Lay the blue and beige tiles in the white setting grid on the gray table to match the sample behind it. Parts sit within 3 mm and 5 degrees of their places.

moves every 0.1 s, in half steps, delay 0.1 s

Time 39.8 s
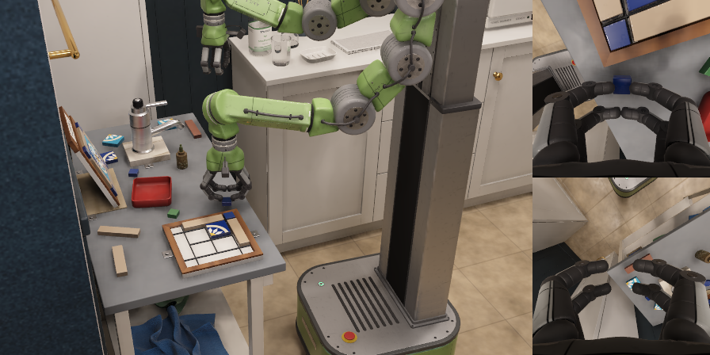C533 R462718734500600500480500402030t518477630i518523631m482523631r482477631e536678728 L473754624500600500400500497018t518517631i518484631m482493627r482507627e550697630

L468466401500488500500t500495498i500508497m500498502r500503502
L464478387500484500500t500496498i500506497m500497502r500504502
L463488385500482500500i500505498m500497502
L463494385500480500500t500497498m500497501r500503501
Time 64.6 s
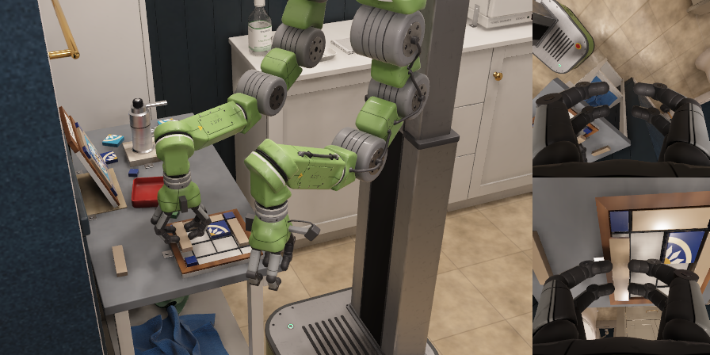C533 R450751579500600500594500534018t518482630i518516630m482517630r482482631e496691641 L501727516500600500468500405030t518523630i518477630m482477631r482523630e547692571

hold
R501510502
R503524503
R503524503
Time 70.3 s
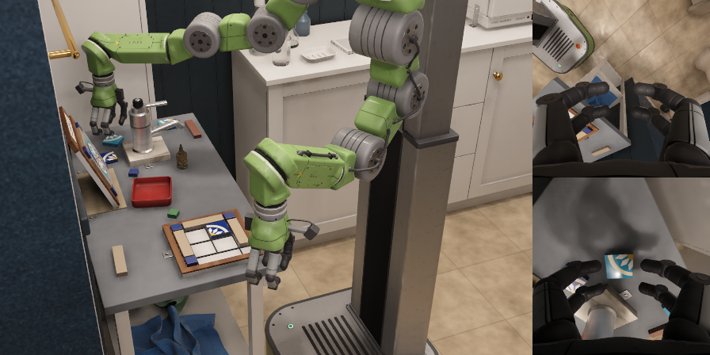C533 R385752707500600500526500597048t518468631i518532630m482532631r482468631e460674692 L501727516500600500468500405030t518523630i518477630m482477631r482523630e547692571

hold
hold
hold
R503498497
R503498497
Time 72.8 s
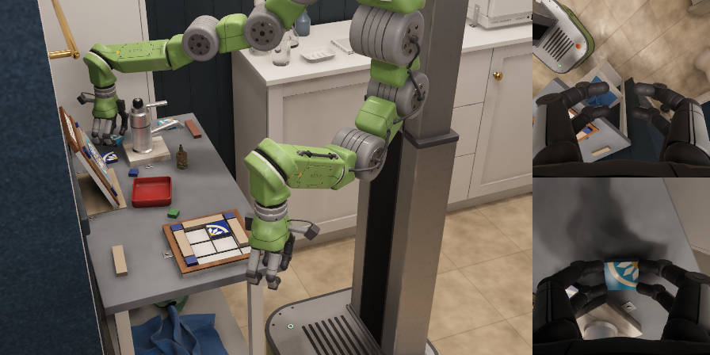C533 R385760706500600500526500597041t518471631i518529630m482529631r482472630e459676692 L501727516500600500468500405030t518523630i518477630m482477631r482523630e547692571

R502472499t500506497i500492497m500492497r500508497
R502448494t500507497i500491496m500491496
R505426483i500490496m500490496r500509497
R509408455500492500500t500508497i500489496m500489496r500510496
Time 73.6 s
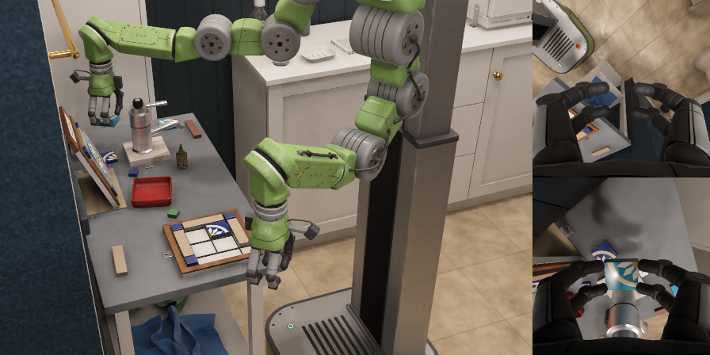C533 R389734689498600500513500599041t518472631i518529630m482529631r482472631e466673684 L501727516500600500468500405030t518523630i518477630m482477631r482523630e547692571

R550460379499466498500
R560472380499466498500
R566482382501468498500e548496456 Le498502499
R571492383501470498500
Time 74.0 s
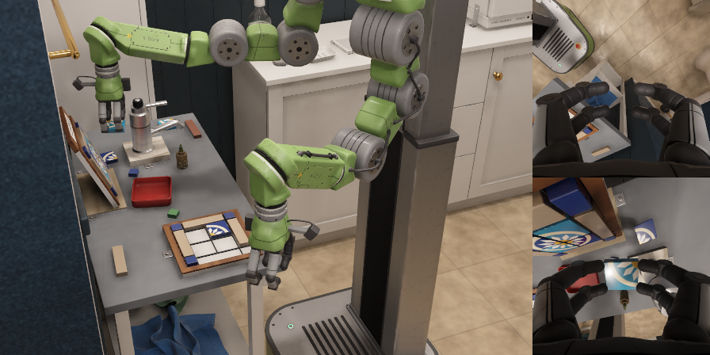C533 R400726663499600500488500599041t518472631i518529630m482529631r482472631e476672674 L501727516500600500468500405030t518523630i518477630m482477631r482523630e547692571

R575498384499474498500
R579506387499478498500
R580510390498482499500
R585516395498486499500
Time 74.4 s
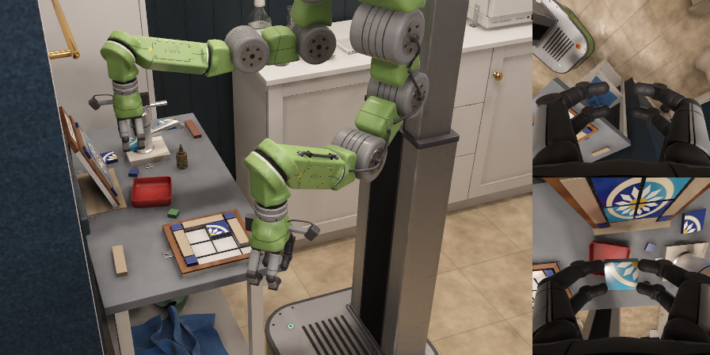C533 R416726639499600501471499596041t518472631i518529630m482529631r482472631e487673666 L501727516500600500468500405030t518523630i518477630m482477631r482523630e547692571

R588522398499492498500
R589526401499496498500
R591530402
R592534406
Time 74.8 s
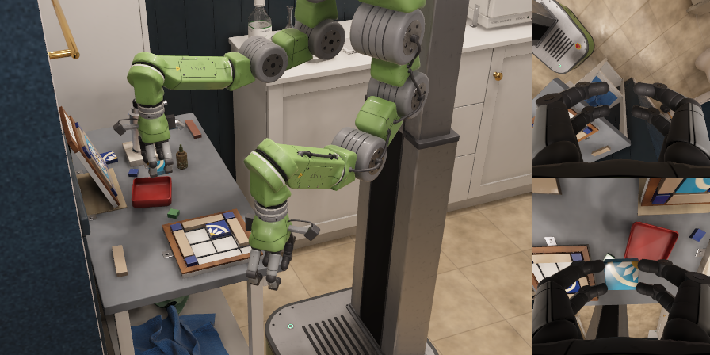C533 R434731617499600501466499594041t518472631i518529630m482529631r482472631e497678661 L501727516500600500468500405030t518523630i518477630m482477631r482523630e547692571

R591538408
R591542410
R592544412
R593548417
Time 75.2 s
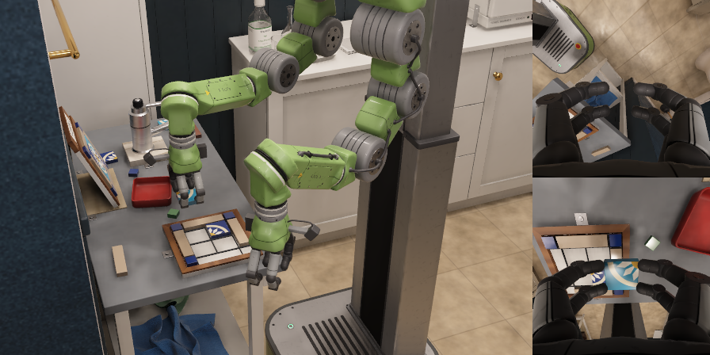C533 R454740597499600501466499594041t518472631i518529630m482529631r482472631e504683656 L501727516500600500468500405030t518523630i518477630m482477631r482523630e547692571

R589550422
R573542436
R551532454
R528518477
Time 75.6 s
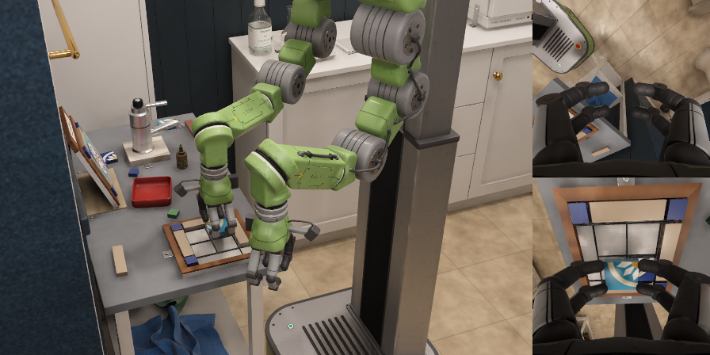C533 R471749582499600501466499594041t518472631i518529630m482529631r482472631e508688650 L501727516500600500468500405030t518523630i518477630m482477631r482523630e547692571

hold
hold
hold
hold
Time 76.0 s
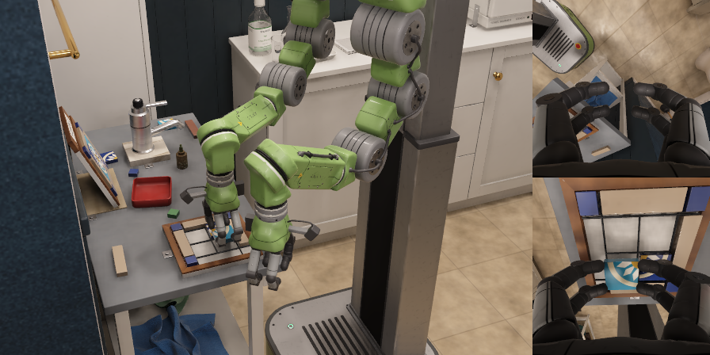C533 R473751580500600500466500594041t518472631i518529630m482529631r482472631e509689649 L501727516500600500468500405030t518523630i518477630m482477631r482523630e547692571

hold
hold
R499498504
hold
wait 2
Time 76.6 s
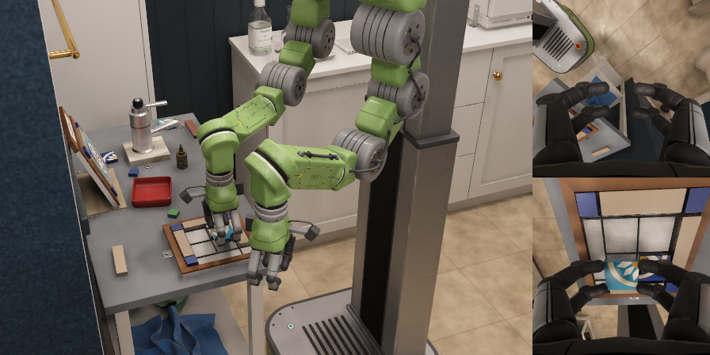C533 R473751580500600500466500594041t518472631i518529630m482529631r482472631e509689649 L501727516500600500468500405030t518523630i518477630m482477631r482523630e547692571

R503512503
R505524504500498500500
R503522503
R501514502
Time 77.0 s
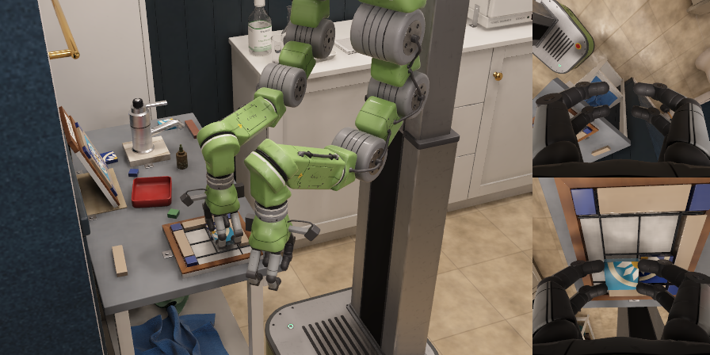C533 R473754581500600500465500594041t518472631i518529630m482529631r482472631e509690649 L501727516500600500468500405030t518523630i518477630m482477631r482523630e547692571

R501508502
R501506504
hold
R501500502
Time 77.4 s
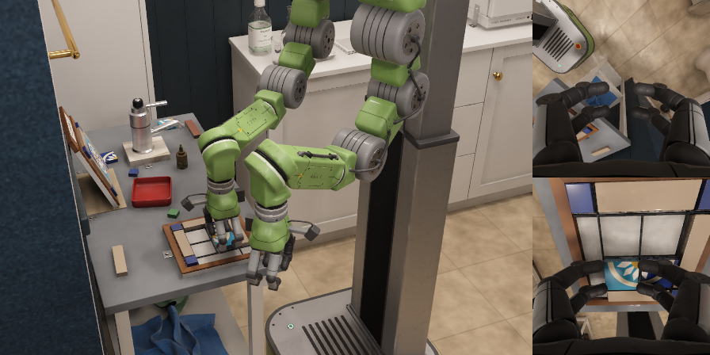C533 R473756581500600500465500594041t518472631i518529630m482529631r482472631e509691649 L501727516500600500468500405030t518523630i518477630m482477631r482523630e547692571

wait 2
R501500502t500507497i500489496m500490496r500509497
Rt500502499i500496499m500496499r500503499
Rt500499500i500501500m500501500r500499500
Rt500498500
Rt500498500i500503500m500503500r500498500
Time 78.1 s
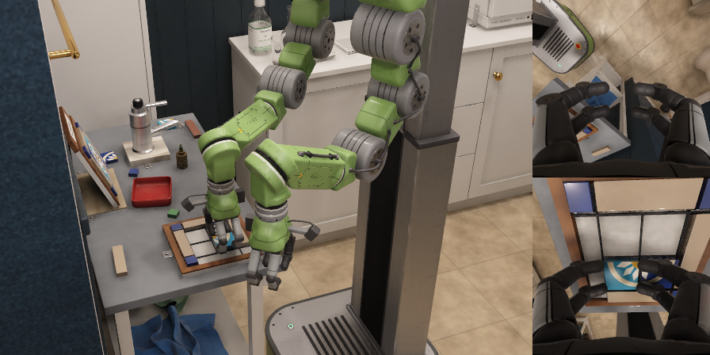C533 R473757581500600500465500594041t518471631i518529630m482529630r482472631e509691649 L501727516500600500468500405030t518523630i518477630m482477631r482523630e547692571

Rt500497500i500504501m500504501r500497500
Rr500497500
Rm500503501
Rm500503501
Ri500502501
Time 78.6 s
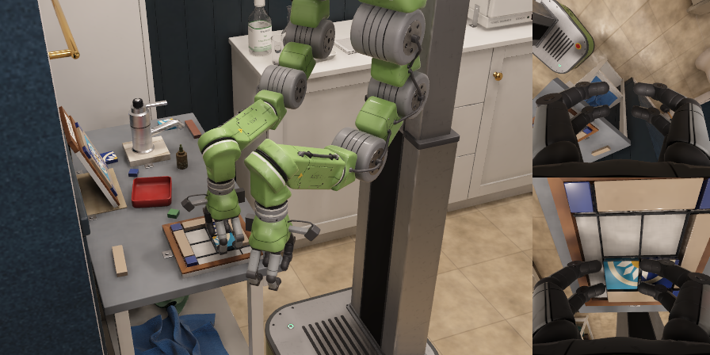C533 R473757581500600500465500594047t518468631i518532631m482532631r482469631e509691649 L501727516500600500468500405030t518523630i518477630m482477631r482523630e547692571

Rm500503501
hold
Rt500498502i500505504m500506504r500497503
R499488502t500495508i500512513m500513513r500491511
R498474506t500487515i500519517m500519517r500490514
R479466521495500503500t500485513i500521514m500525514r500485512
R458464538490500505500t500483507i500524506m500523506r500483506
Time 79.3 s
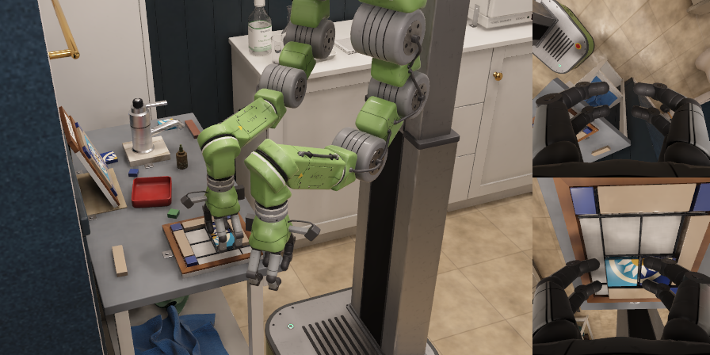C533 R473754581500600500465500594063t518462639i518541642m482542642r482460640e509690649 L501727516500600500468500405030t518523630i518477630m482477631r482523630e547692571

R435458560486500511500t500487502i500513501m500511501r500485503
R418458580485500514500i500503499m500500499
R413460591487500517500t500495499i500497498r500496500
R416462596489498518500t500498500m500496499
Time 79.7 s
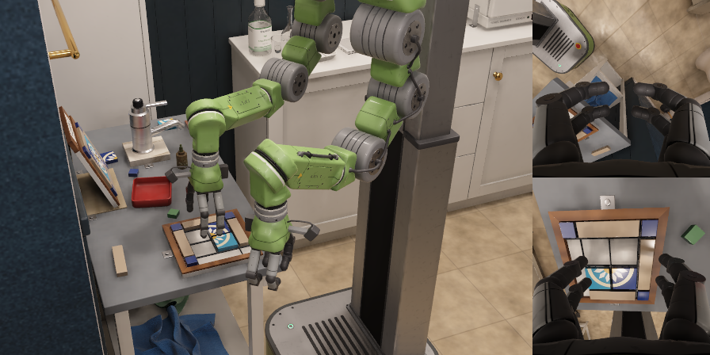C533 R460746592493599491465506593101t518444647i518561648m482562648r482443647e510690660 L501727516500600501468501405030t518523630i518477630m482477631r482523630e546692571

R419464599493498517500
R421466600497498516500
R420468602502498515500
R420470604507498512500
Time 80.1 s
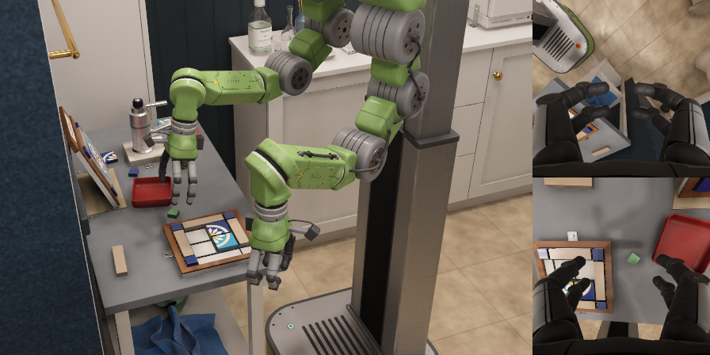C533 R441738612482597484463508592100t518442647i518558647m482558647r482442647e513690670 L501727516500600501468500405030t518523630i518477630m482477631r482523630e547692571

R422474604510498509500
R423478607510498507500
R423480607512498503500
R423484607513498500500
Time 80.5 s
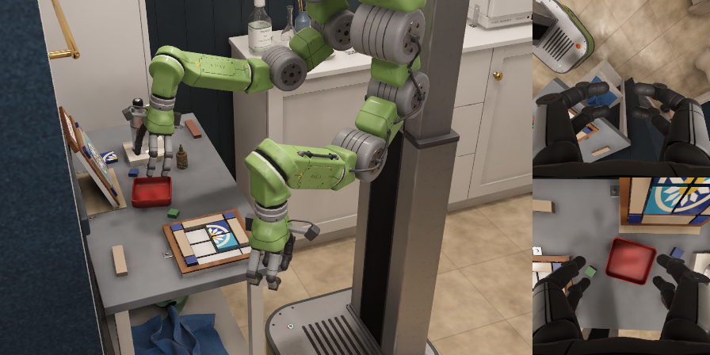C533 R424732635475596488461501592100t518442647i518558647m482558647r482442647e509688672 L501727516500600500468500405030t518523630i518477630m482477631r482523630e546692571

R423490609512498495500
R423496609511498491500
R421504608510498486500
R419512606509496484500
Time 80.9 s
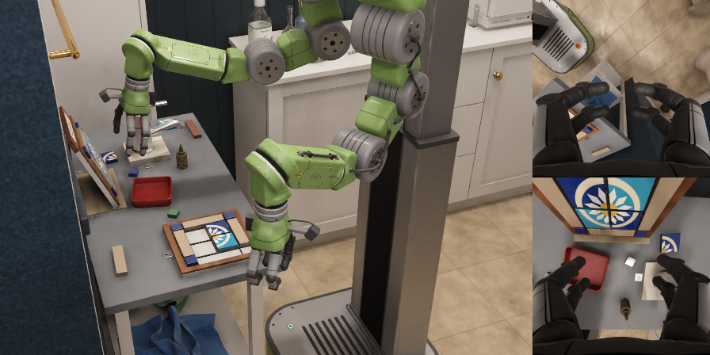C533 R407731658479598495459496591100t518442647i518558647m482558647r482442647e495684674 L501727516500600500468500405030t518523630i518477630m482477631r482523630e547692571

R421526600507496483500
R423540592505498483500
R436554575503498484500
R451562554501498488500
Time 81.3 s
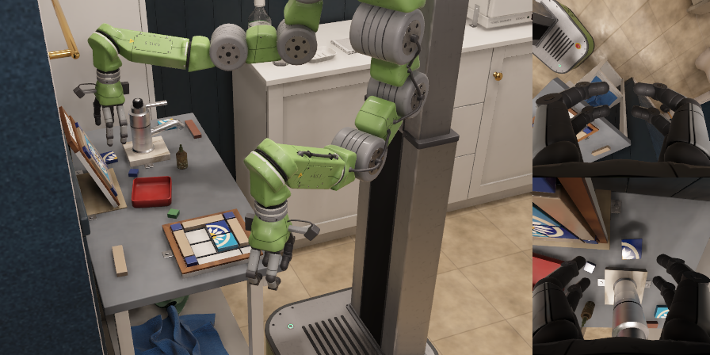C533 R391737679493600500456497590100t518442647i518558647m482558647r482442647e472676679 L501727516500600500468500405030t518523630i518477630m482477631r482523630e547692571

R473558530502498492500
R488542511501500498500
R500522500
R502506499
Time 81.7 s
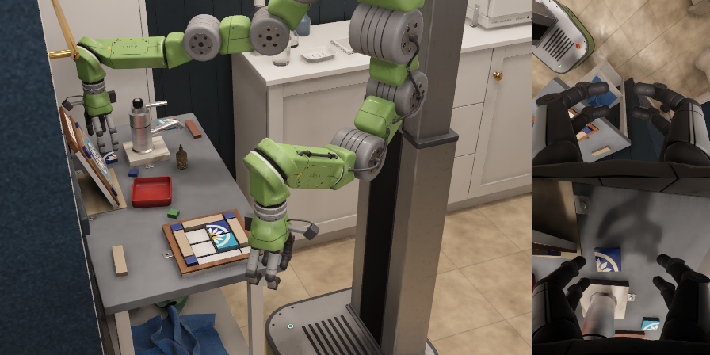C533 R383749687501600500455500589100t518442647i518558647m482558647r482442646e459672683 L500727516500600500468500405030t518523630i518477630m482477631r482523630e547692571

hold
hold
hold
hold
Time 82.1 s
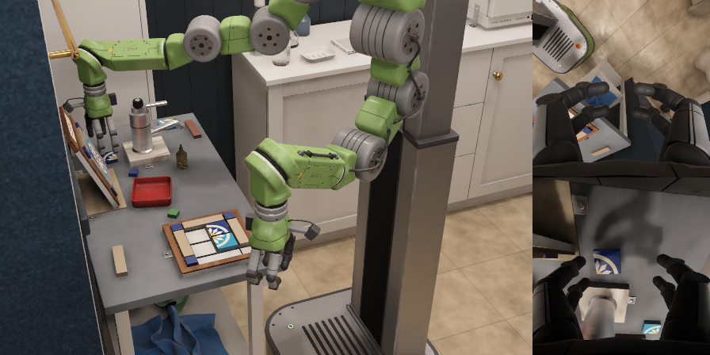C533 R383750687500600500455500589100t518442647i518558647m482558647r482442646e459673683 L501727516500600500468500405030t518523630i518477630m482477631r482523630e547692571

hold
R505498497
hold
hold
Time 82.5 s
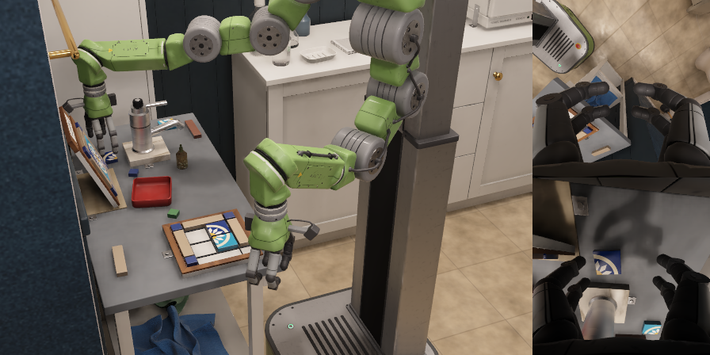C533 R383750687500600500455500589100t518442647i518558647m482558647r482442646e460673683 L501727516500600500468500405030t518523630i518477630m482477631r482523630e547692571

hold
R502522501
R504542501
R504538501
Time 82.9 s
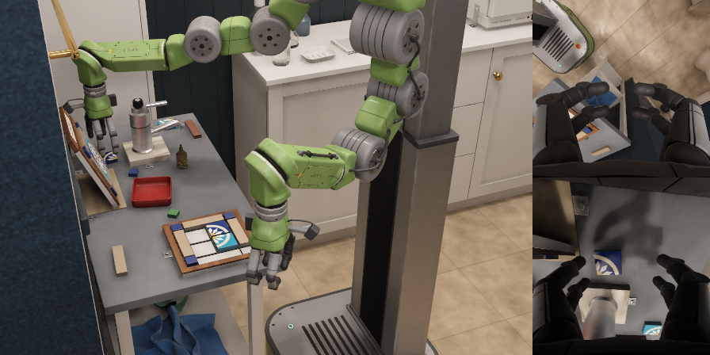C533 R384751687500600500455500589100t518442647i518558647m482558647r482442646e459673683 L501727516500600500468500405030t518523630i518477630m482477631r482523630e547692571

R502520501
R502510499
hold
hold
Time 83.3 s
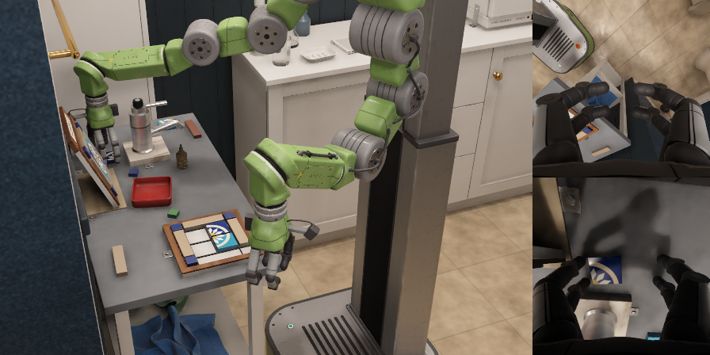C533 R384758687500600500455500589100t518442647i518558647m482558647r482442646e459675683 L501727516500600500468500405030t518523630i518477630m482477631r482523630e547692571

hold
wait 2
R501500502
R499500510
R494498521
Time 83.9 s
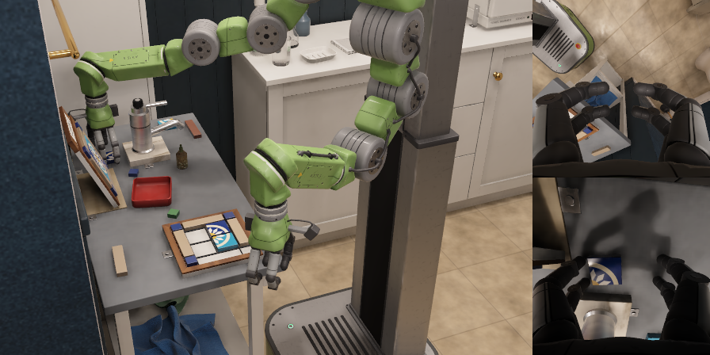C533 R384758687500600500455500589100t518442647i518558647m482558647r482442646e458675683 L501727516500600500468500405030t518523630i518477630m482477631r482523630e547692571

R488498526e482492513
R488498528e482494513
R490498526e484496512 Le499498498
R494494521
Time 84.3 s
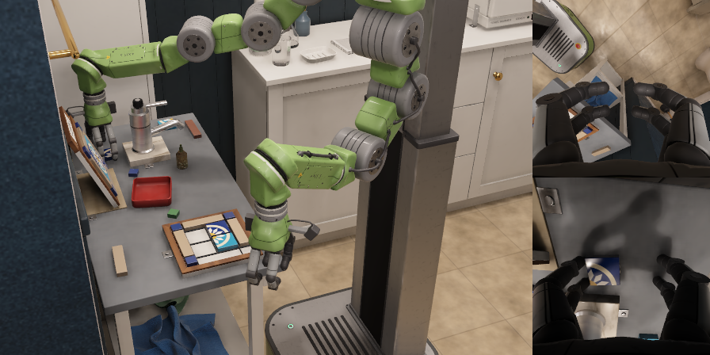C533 R381758692500600500455500589100t518442647i518558647m482558647r482442646e455674685 L501727516500600500468500405030t518523630i518477630m482477631r482523630e547692571

R499486510
R502474501
R502466499
R502464501
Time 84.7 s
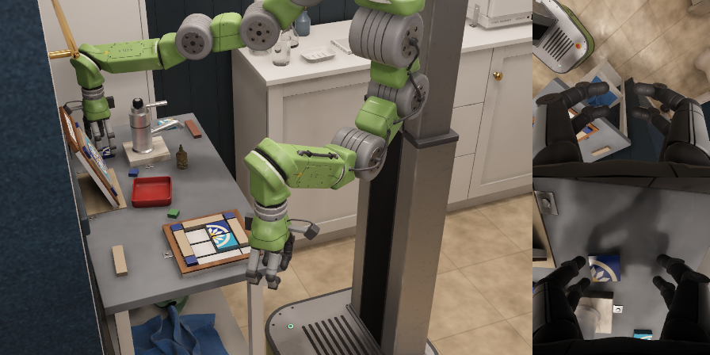C533 R380755694500600500455500589100t518442647i518558647m482558647r482442646e455673687 L501727516500600500468500405030t518523630i518477630m482477631r482523630e547692571

R504476501
R504492501
hold
hold
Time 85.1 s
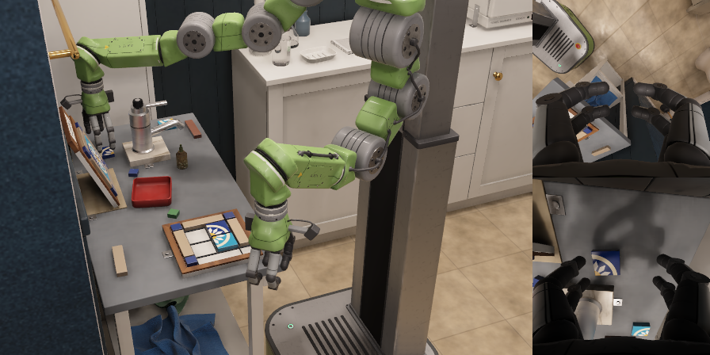C533 R380751695500600500455500589100t518442647i518558646m482558647r482442646e455672687 L501727516500600500468500405030t518523630i518477630m482477631r482523630e547692571

R503488497500520500500t500502500i500497500m500499500r500503500
R504480495500544500500t500508500i500491500m500493500r500509500
R502484492500568500500t500511500i500488500m500489500r500512500
R503492490500584500500t500510500i500488499m500489500r500513499
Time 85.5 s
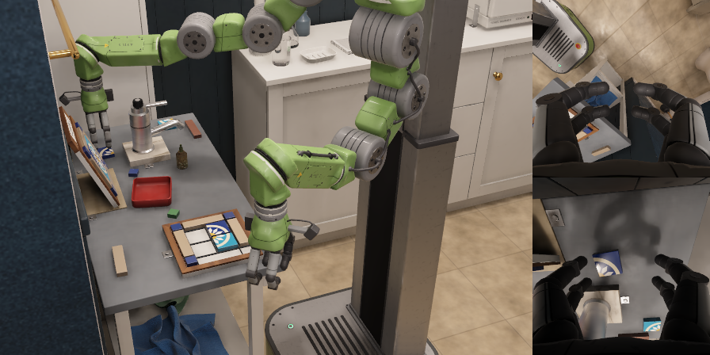C533 R380749694500600500476500597091t518447647i518553646m482554647r482447646e456672686 L501727516500600500468500405030t518523630i518477630m482477631r482523630e547692571

R503496490500592500500t500506500i500488493m500489496r500512493
R502496492500594500500t500504500i500487488m500489491r500513488
R502498492500594500500t500504497i500492491m500488486r500507491
R502498492500594500500t500506493i500496493m500496493r500504493
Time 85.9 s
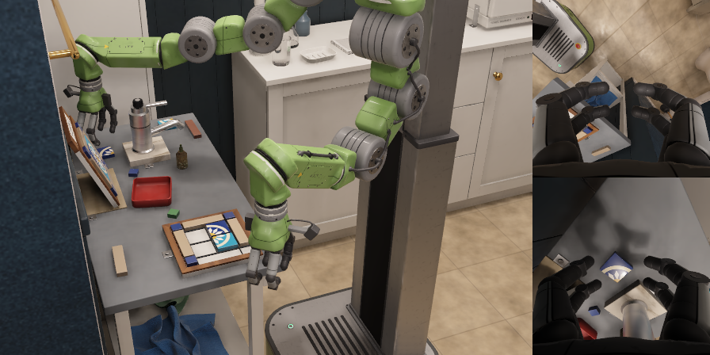C533 R380748692500600500542500591065t518455647i518537638m482539641r482464638e456674685 L501727516500600500468500405030t518523630i518477630m482477631r482523630e547692571

R504500493500594500500t500508490i500498495m500496493r500502495
R502500492500594500500t500507491
R504502493500594500500r500501498
R504500495500594500500t500502496
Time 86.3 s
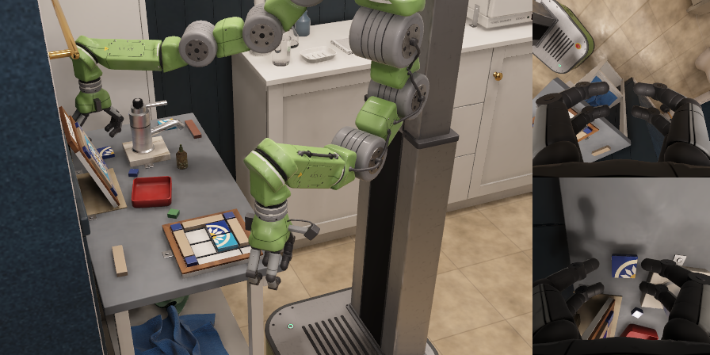C533 R380748690500600500591500542053t518464636i518533632m482533633r482467632e457677685 L501727516500600500468500405030t518523630i518477630m482477631r482523630e547692571

R506502493500594500500t500502499i500498500m500499500r500502500
R506502493500594500500t500503501i500494498m500494498r500506498
R507504496500594500500t500501499i500500501m500500499r500499500
R509504496500594500500t500501497i500501500m500501500r500498500
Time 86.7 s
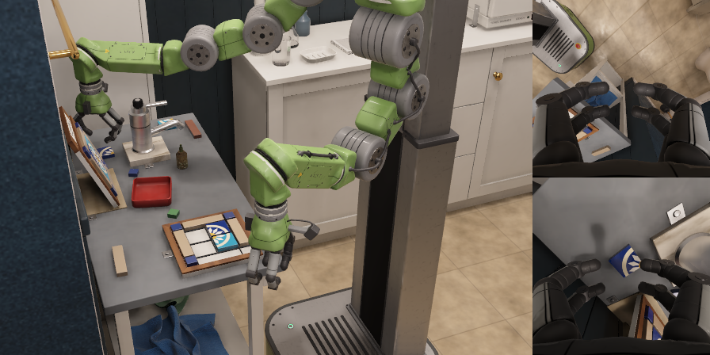C533 R380749689500600500597500474047t518467635i518530631m482530631r482470631e457679684 L501727516500600500468500405030t518523630i518477630m482477631r482523630e547692571

R509506496500594500500t500500497i500503501r500497501
R509506496500590500500
R511508499500574500500
R508510500500554500500
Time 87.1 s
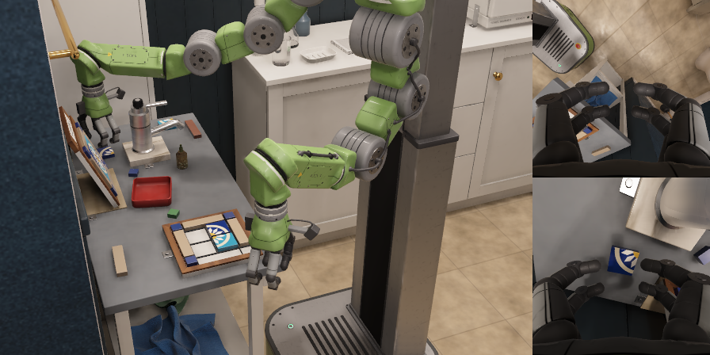C533 R382751689500600500560500420049t518467632i518533632m482532632r482467632e459683684 L501727516500600500468500405030t518523630i518477630m482477631r482523630e547692571

R506506502500528500500
R504502501
hold
R502498499500500500500
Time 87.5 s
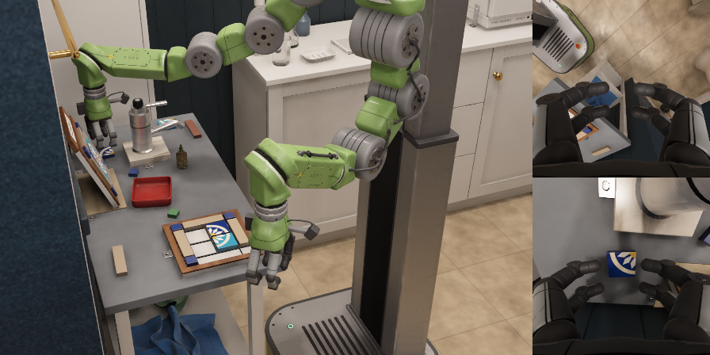C533 R383752689500600500544500410049t518467632i518533632m482532632r482467632e460684684 L501727516500600500468500405030t518523630i518477630m482477631r482523630e547692571

hold
R502500501
R502520501
R502538499
R502536499
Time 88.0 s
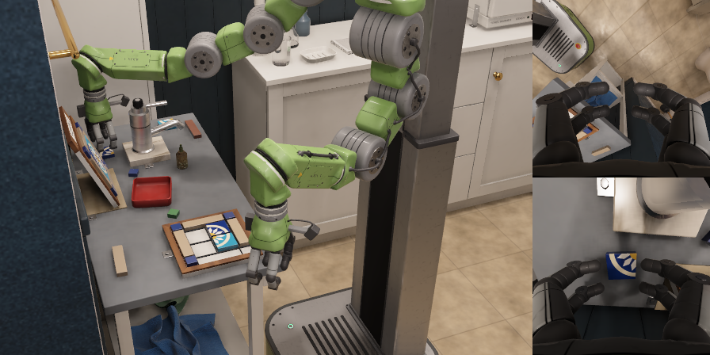C533 R383756689500600500544500410049t518467632i518533632m482532632r482467632e459684684 L501727516500600500468500405030t518523630i518477630m482477631r482523630e547692571

R502522501
R502508501
hold
hold
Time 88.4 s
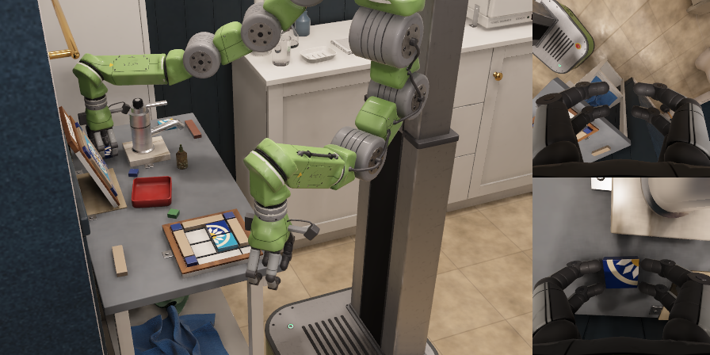C533 R383760689500600500544500410049t518467632i518533632m482532632r482467632e459684684 L501727516500600500468500405030t518523630i518477630m482477631r482523630e547692571

hold
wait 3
Rt500505499i500495499m500496499r500505499
hold
Rm500496499
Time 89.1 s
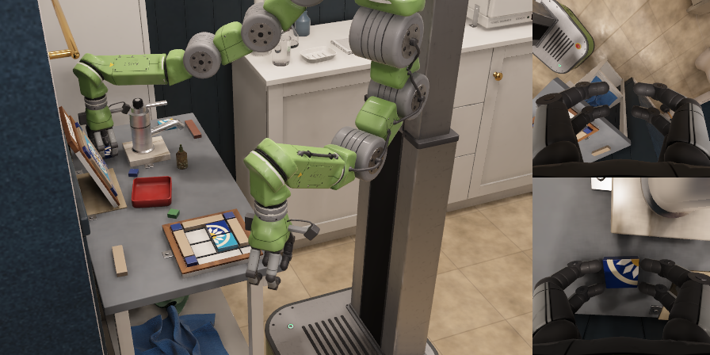C533 R383760689500600500544500410045t518469632i518531632m482531632r482469632e459684684 L501727516500600500468500405030t518523630i518477630m482477631r482523630e547692571

Rt500504499i500496499m500496499r500504499
R504500501m500496499r500504499
Rt500505498i500494498m500494498r500506498
Rt500506498i500493498
R502498499i500492497m500493497r500507497
R502488499t500507497i500491497m500492497
R502472499m500491497r500508497
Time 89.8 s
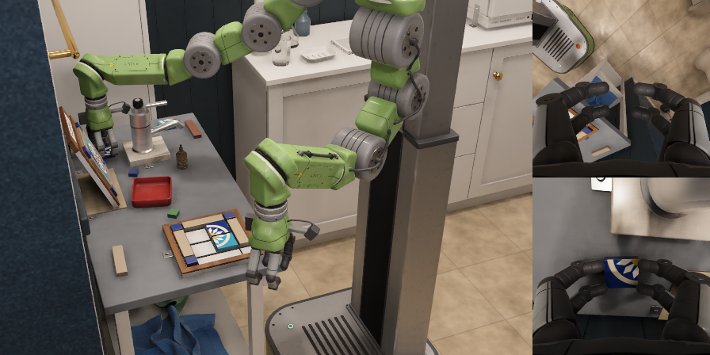C533 R383760689500600500544500410041t518472631i518529631m482529631r482472631e459684684 L501727516500600500468500405030t518523630i518477630m482477631r482523630e547692571

R503448497t500508497i500489496m500490496r500509496
R510428488
R523412463t500509496i500488495m500488495r500511495
R537410436t500510496i500487495m500487495r500512495
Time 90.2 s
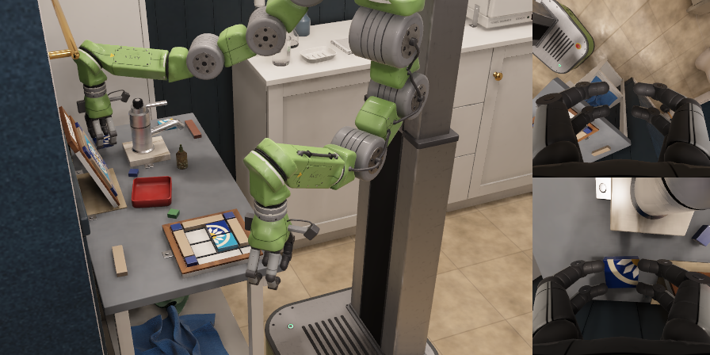C533 R384748687500600500544500410041t518472631i518529631m482529631r482472631e461685683 L501727516500600500468500405030t518523630i518477630m482477631r482523630e547692571

R553432411i500486495r500513495
R565458398
R573482392501496498500
R577494393501490498500
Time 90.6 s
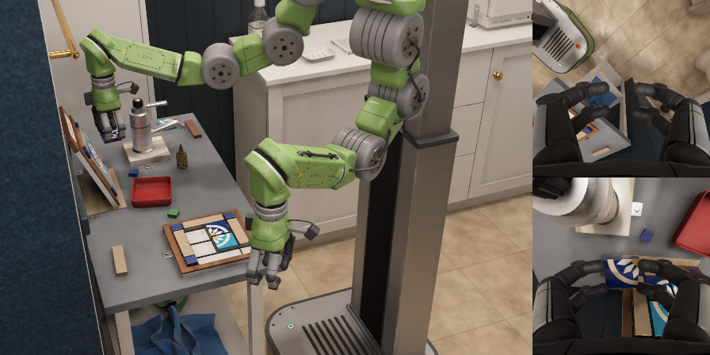C533 R395736668499600500544501410041t518472631i518529631m482529631r482472631e470688676 L501727516500600500468500405030t518523630i518477630m482477631r482523630e547692571

R579504394499478498500
R579508394499466498500
R580512396499456498500
R580514398501450498500
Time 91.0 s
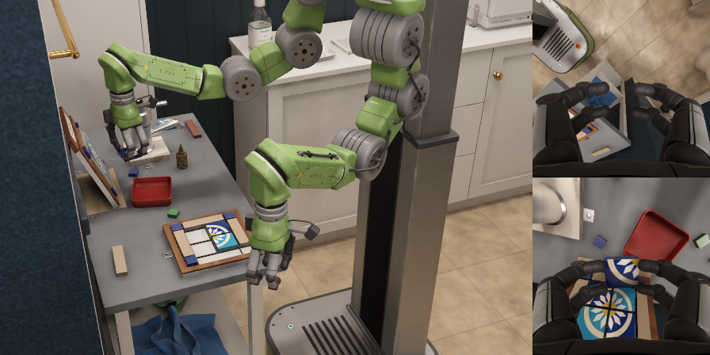C533 R412736645499600500560501420041t518472631i518529631m482529631r482472631e482694668 L501727516500600500468500405030t518523630i518477630m482477631r482523630e547692571

R579516400500446500500
R577518401498444499500
R576518403499440498500r500512496
R575518405499438498500
